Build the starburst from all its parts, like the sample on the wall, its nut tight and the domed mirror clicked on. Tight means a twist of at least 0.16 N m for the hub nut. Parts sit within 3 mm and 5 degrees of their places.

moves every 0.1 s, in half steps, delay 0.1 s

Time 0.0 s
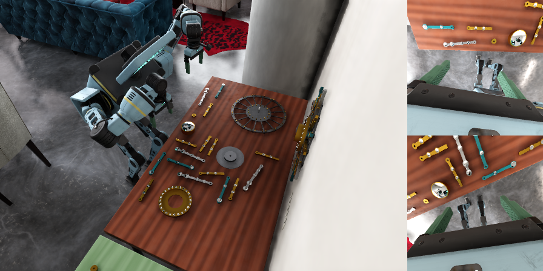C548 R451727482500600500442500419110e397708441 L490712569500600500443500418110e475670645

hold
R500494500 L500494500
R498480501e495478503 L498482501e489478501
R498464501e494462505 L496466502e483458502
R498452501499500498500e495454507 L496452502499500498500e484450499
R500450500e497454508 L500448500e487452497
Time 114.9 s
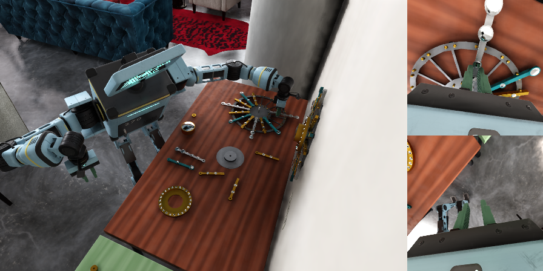C548 R383734402500600500417500444026e311703408 L615775543500600501470501405011e545718574

L500512497
L500510500
L500512500
L500514500
L500516500
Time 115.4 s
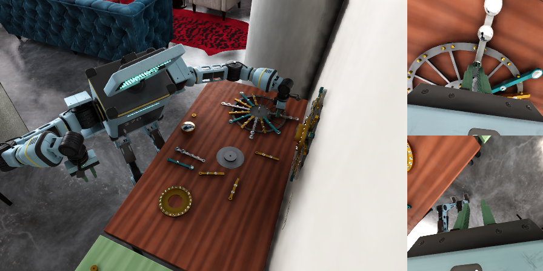C548 R383734402500600500417500444026e311703408 L615777543500600501470501405012e545719574

L501510499499502499514
L501510499
hold
hold
hold
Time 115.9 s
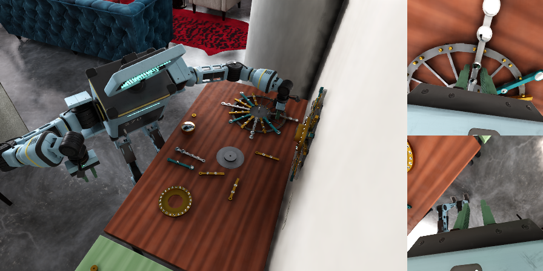C548 R384734402500600500417500444026e311703408 L615779543500600501469501405026e545719574

hold
hold
L499496501
L499492501500498500500
L499492501
L499492501
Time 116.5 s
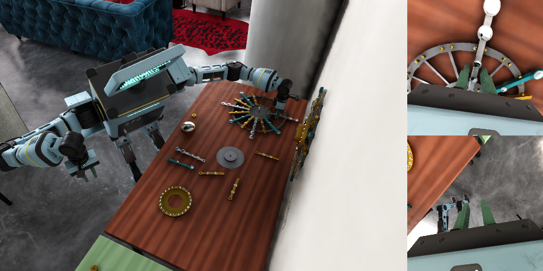C548 R383734402500600500417500444026e311703408 L614778543500600500470501405026e545719575

hold
hold
L500500500499500501474
hold
L501500499500500500500
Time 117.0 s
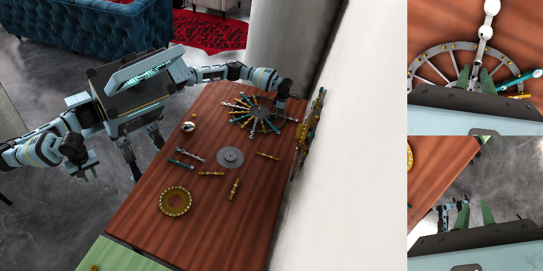C548 R383734402500600500417500444026e311703408 L614777543500600500470500405019e545719575

hold
L500500500
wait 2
L500490500
L500482500500500497500
L501486501498500493500
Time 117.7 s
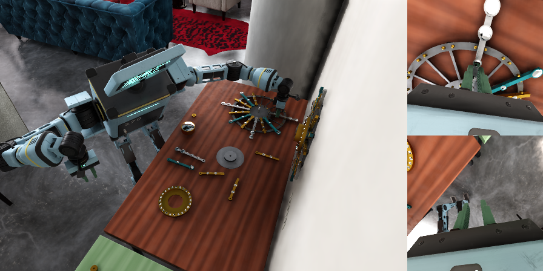C548 R383734402500600500417500444026e311703408 L614776543500600500470500405011e545719575

L500496500495500490500
L501500499495500490500
L501498499497502492500
hold
hold
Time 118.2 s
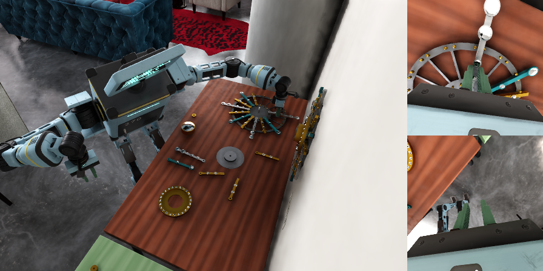C548 R383734402500600500417500444026e311703408 L615774543508600498469500405011e543716580

hold
hold
L500500500
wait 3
L500506500
L500510503500498500500
L499512501
L500510500
